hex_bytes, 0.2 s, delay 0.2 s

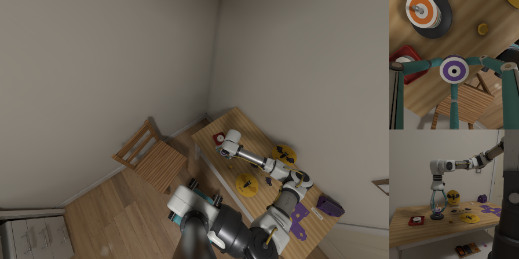R 217 1106 346, 0 100 0, -64 0 -77, 50, tips 0 -31 199, 27 15 199, -28 16 199. Base. Camera 1213, 0 90 44, 100 0 0

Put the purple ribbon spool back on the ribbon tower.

92260D7CF800800800CCD800800800800800800800800800800800800
